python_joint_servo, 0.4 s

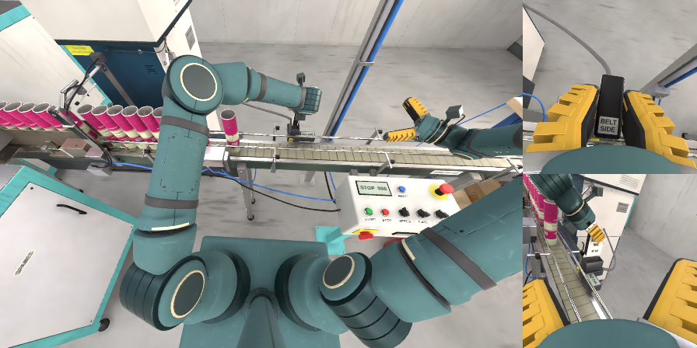R joints 39 28 -7 97 72 86 18, 531 -394 275, 56 82 -7, 77 -49 42, 87. L joints -12 59 30 85 75 -53 95, 686 -113 186, 74 0 -68, 0 -100 0, 21. Torso joints 123. Camera 77 3 657, 51 3 -86, 5 -100 0
right.servo_j([0.677, 0.487, -0.116, 1.692, 1.249, 1.505, 0.306])
right.gripper.move(0.087)
left.servo_j([-0.210, 1.036, 0.522, 1.488, 1.310, -0.927, 1.659])
left.gripper.move(0.021)
torso.move(0.123)

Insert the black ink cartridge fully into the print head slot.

right.servo_j([0.677, 0.487, -0.116, 1.691, 1.248, 1.506, 0.306])
left.servo_j([-0.219, 1.081, 0.508, 1.448, 1.283, -0.917, 1.671])
left.gripper.move(0.006)
